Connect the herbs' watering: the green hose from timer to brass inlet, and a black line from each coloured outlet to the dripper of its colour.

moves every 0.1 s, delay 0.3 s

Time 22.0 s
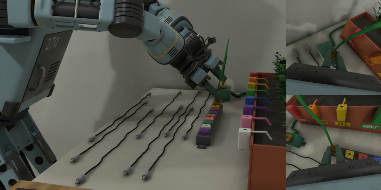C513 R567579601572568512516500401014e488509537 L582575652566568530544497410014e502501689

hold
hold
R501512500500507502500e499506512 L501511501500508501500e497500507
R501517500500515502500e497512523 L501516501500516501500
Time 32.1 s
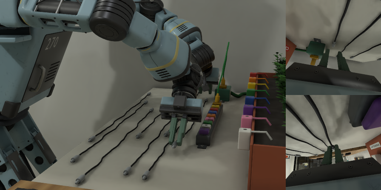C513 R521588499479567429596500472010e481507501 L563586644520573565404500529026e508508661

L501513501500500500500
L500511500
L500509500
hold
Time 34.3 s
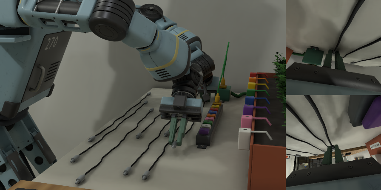C513 R520588499479567429596500472010e481507501 L563594645520572566404500528010e507515658

R503479505 L501476495
R504470507 L499463492
R505464508 L499452490499499500500e502469503
R507459509502502500500 L500445488498497501500e500466502
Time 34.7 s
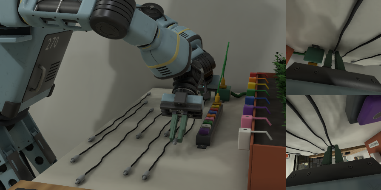C513 R521583500479567429596500472010e481504501 L564589644520573566404500528010e507512659

R508458510505504499500 L501442487495494502500e499469501
R509459509508506497500 L502442487491489502500e498472499
R510462508512509495500 L504442488487484502500e498475496
R512466507516512494500 L506445487483481502500e498480493
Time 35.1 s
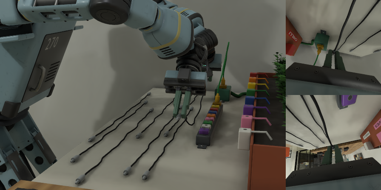C513 R524566504478570432595500469010e480494500 L564566639516576563403500524010e508498660

R514470505517514492500 L508450486481478501500e496484490
R517475504518515490500 L511454486480477499500
R518482503517514490500 L513463486481477497500
R520485503516514489500 L516469485481477495500
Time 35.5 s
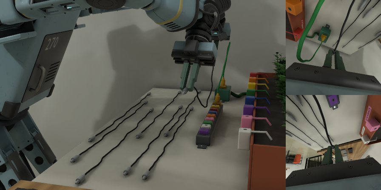C513 R529550507475585453588500453010e477487496 L566541634498589545400500496010e507488657

R523488503516514487500 L518476484481477493500
R524491503516514486500 L520481482482477491500
R525493504514514486500e495500492 L520487480483477489500
R526494505513514486500e496499494 L518493478484477488500
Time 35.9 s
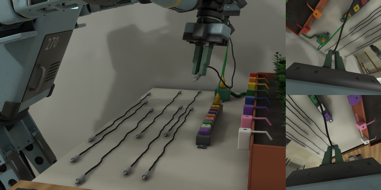C513 R538543509484597481576500435010e475487492 L572527627494599515408500461010e505486647

R526494508512514486500 L517498479485478488500
R526496510511513485500 L514503476486479487500
R526498511510512485500 L510509472488479486500e502501535
R526497514510513484500 L506513467489478485500e500501528
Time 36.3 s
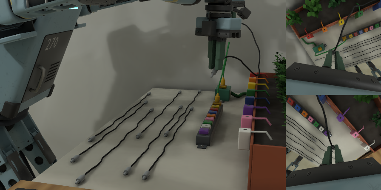C513 R550540511504600503560500420010e473487489 L580523617510599490427501432010e505484653

R527496519510514482500 L502518462489478483500e501503519
R526496522508513482500 L496524459491479483500e500503509
R524495523507513483500 L491527458492480483500e502506497
R522497524506512483500 L486529458494480483500e503512486
